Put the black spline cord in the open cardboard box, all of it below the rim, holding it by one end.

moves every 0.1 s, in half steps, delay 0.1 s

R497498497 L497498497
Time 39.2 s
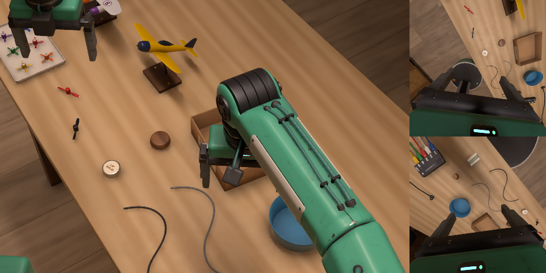C552 R514727397499600499400499508110e551674311 L434705454501600500600499492110e347664421

R492500500500496500500
R484504504500490500500
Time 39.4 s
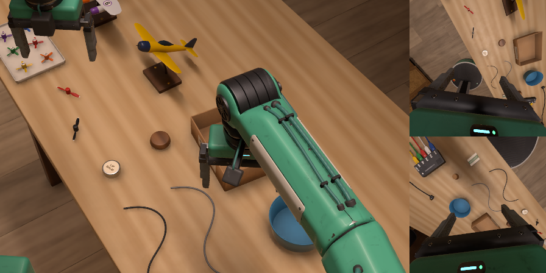C552 R514727397499600499400499507110e551674311 L434705454501600500600499492110e347664421

R472510511500484500500
R462516519500476500492
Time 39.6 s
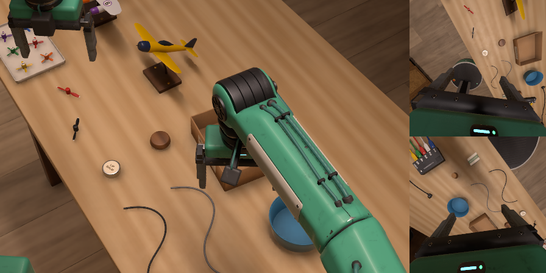C552 R512728398499600499400499503110e551674313 L434705453501600500600499492110e347664421

R452518523500470500500
R445520527503466500490
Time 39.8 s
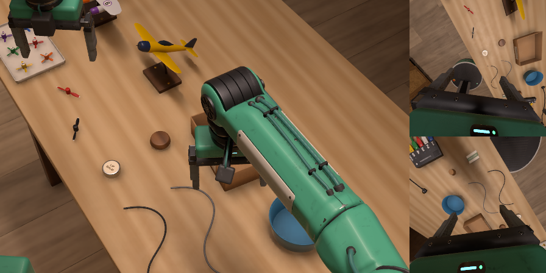C552 R508730400499600498400499492102e551672317 L434705454501600500600499492110e347664421

R442522527503464500500
R442524527501464501490
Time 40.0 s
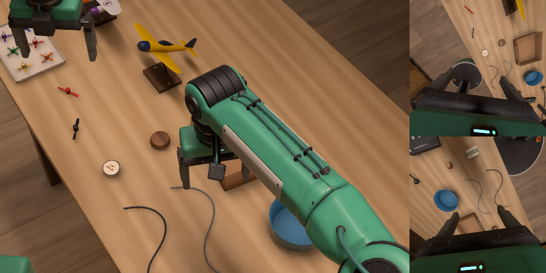C552 R502732403500600499402500479092e549669323 L434705454501600500600499492110e347664421

R442524527501464501500
R442522527501462501490
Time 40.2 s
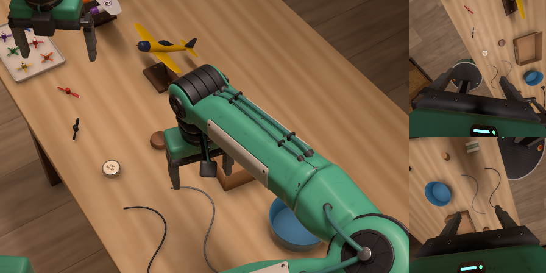C552 R497734406500600499405500469082e547666329 L434705454501600500600499492110e347664421

R442522527500462500500
R442522527500464500491
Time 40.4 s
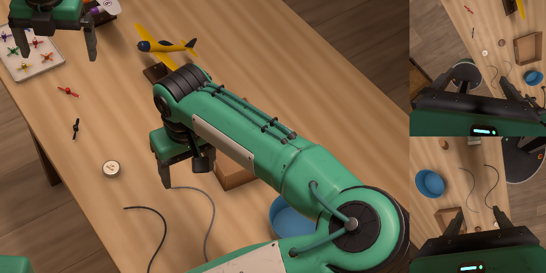C552 R490738410500600499412499453072e545662336 L434705454501600500600499492110e347664421

R444524529501464501500
R445524527501464501490
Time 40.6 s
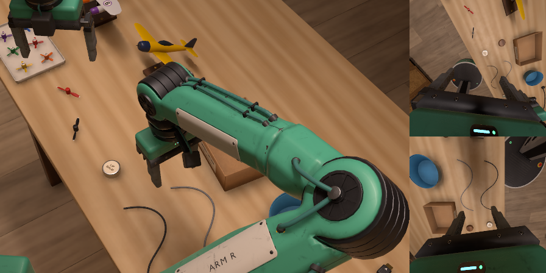C552 R483741413500600499419499441063e541659344 L434705454501600500600499492110e347664420

R446526526501464501500
R446530526501464501490
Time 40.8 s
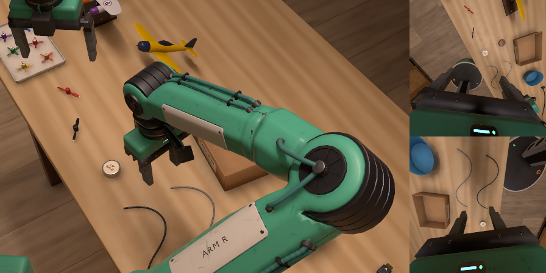C552 R478744416500600499428499431053e538657351 L434705454501600500600499492110e347664420

R449536526501464501500
R452540523503464500490e486526571
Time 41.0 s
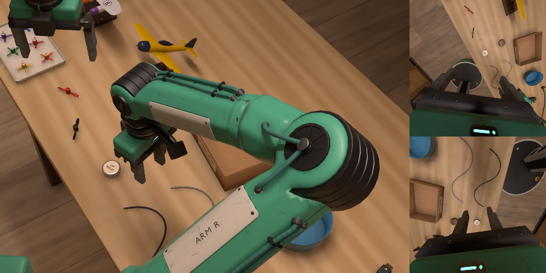C552 R472748419500600499438499421043e534656358 L434705454501600500600499492110e347664420

R458544520503464500500e491538569
R462548519501464501497e485530564
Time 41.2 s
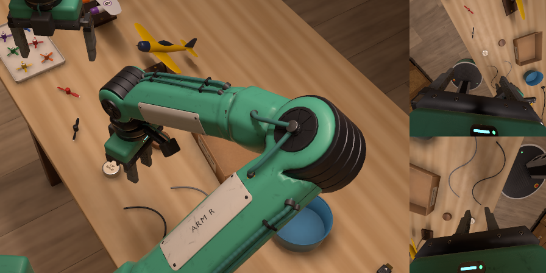C552 R467753422500600499450500413033e532658366 L434705454501600500600499492110e347664420

R465552516501464501500e478524560
R469556514501464501500e478524557
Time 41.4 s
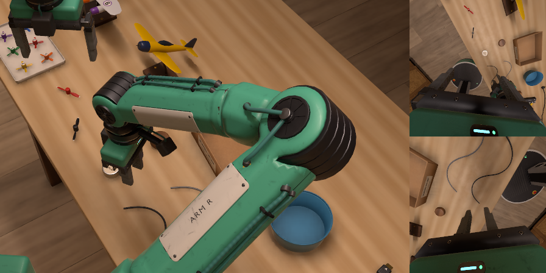C552 R463758424500600499462499407030e531661373 L434705454501600500600499492110e348664420

R475558511500464500500e482528552
R480560509501464499500
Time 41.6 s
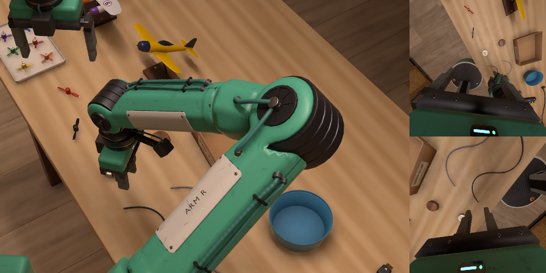C552 R460765426500600499476499403030e528664379 L434705454501600500600499492110e347664420

R484562504503464500500
R490562501501464501500
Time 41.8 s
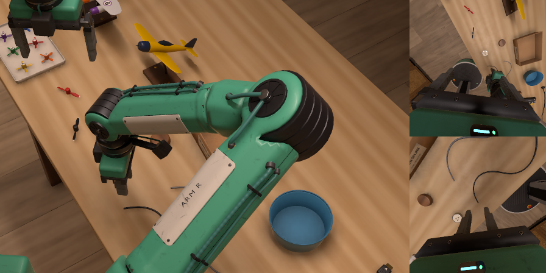C552 R458772427500600500490500401030e526667384 L434705454501600500600499492110e347664420

R494560500500470500500
R496558499500478500500
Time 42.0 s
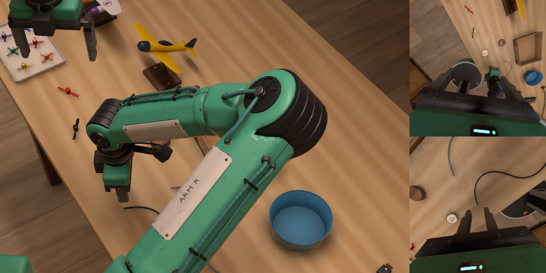C552 R458779427500600500503500400030e525670388 L434705454501600500600499492110e348664420

R496550499500488500500
R499538499
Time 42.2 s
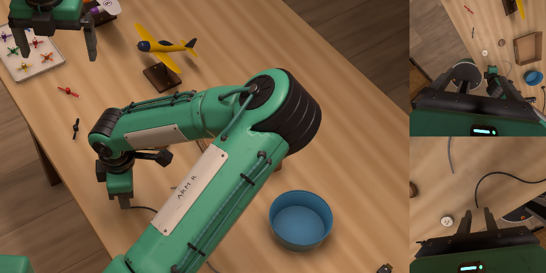C552 R457786427500600499510499401030e523674392 L434705454501600500600499492110e348664420

R499524499
hold
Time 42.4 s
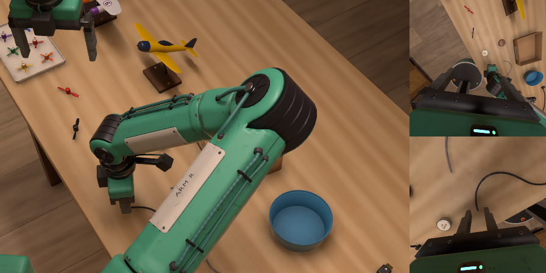C552 R458789427500600499511499401030e522676394 L434705454501600500600499492110e348664420

hold
hold
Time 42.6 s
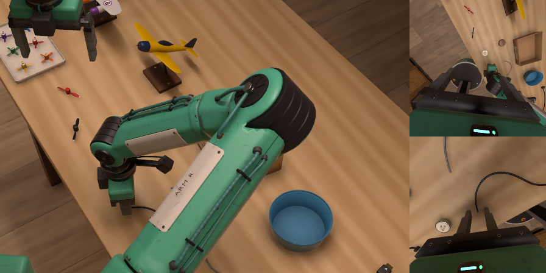C552 R458790427500600499511499401030e522677395 L434705454501600500600499492110e348664420

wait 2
R497496497
hold
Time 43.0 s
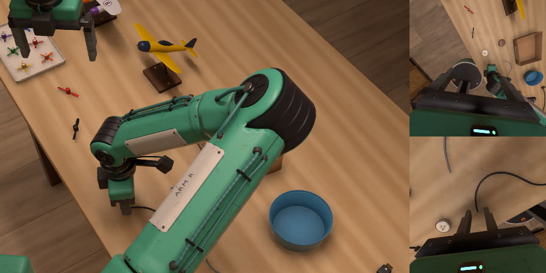C552 R458790427500600499511499401030e522677395 L434705454501600500600499492110e348664420

hold
R497498497
R500500497
R503504500501500499500
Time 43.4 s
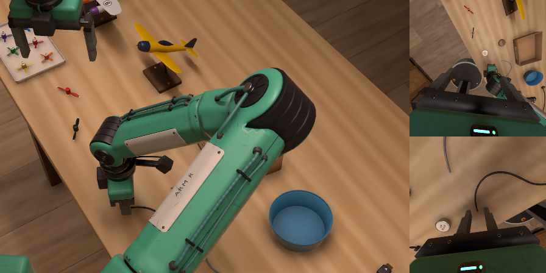C552 R457790427500600499511499401030e522676395 L434705454501600500600499492110e348664420

R506506500
R504506499
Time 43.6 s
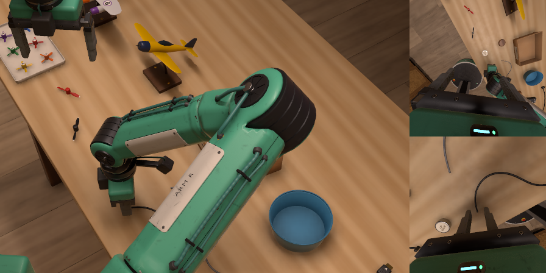C552 R458790427500600500511500401030e522677395 L434705454501600500600499492110e348664420

R504506499
R504508499
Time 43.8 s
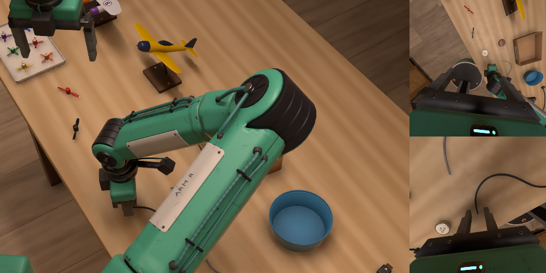C552 R459791427501600500511500401030e522677395 L434705454501600500600499492110e348664420

R501510499
R499510499
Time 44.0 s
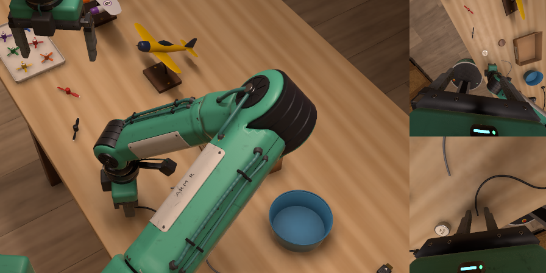C552 R459792427500600500511500401030e523678395 L434705454501600500600499492110e348664420

R499508499
R499508499
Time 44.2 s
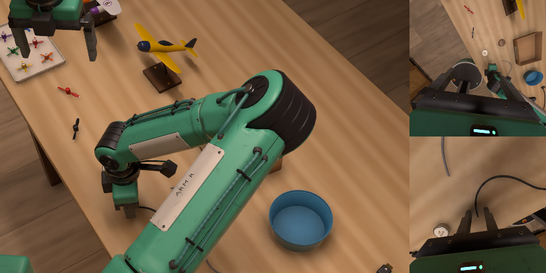C552 R459794427500600500511500401030e522678396 L434705454501600500600499492110e348664420

R499506499
R499498499
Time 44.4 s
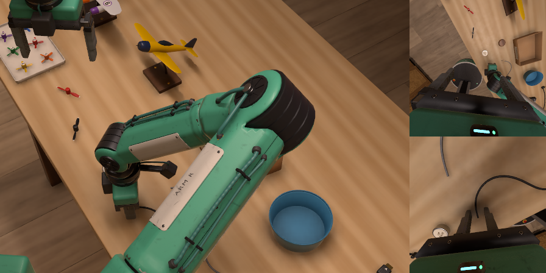C552 R459794427501600500511500401030e522679396 L434705453501600500600499492110e347664420

hold
hold
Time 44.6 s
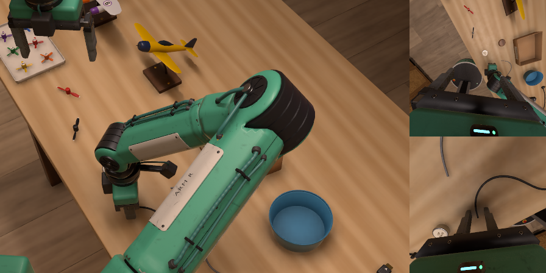C552 R459794427501600500511500401030e522679396 L434705454501600500600499492110e348664420

hold
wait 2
R499498499501500501470
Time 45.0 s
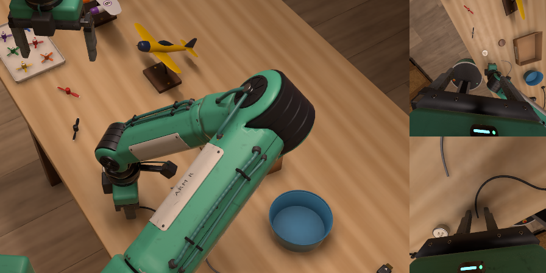C552 R459794427501600500511500401030e522679396 L434705454501600500600499492110e348664420

hold
hold
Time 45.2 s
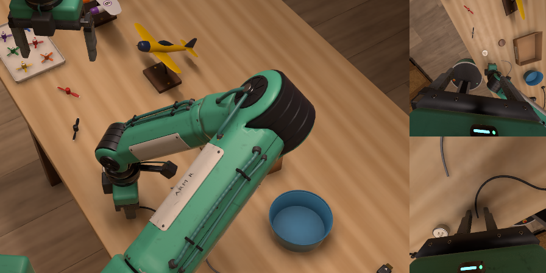C552 R459794427500600500511500401018e523679396 L434705454501600500600499492110e348664420

hold
hold
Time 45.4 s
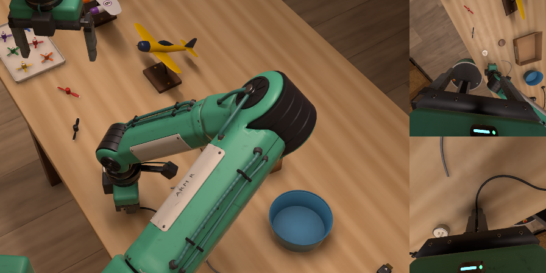C552 R459794427500600500511500401003e523679396 L434705454501600500600499492110e348664420

hold
R499484496
R500466492
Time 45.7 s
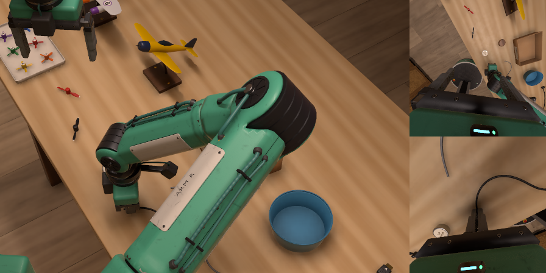C552 R459794427500600500511500401003e523679396 L434705454501600500600499492110e348664420

R501448479
R505436463
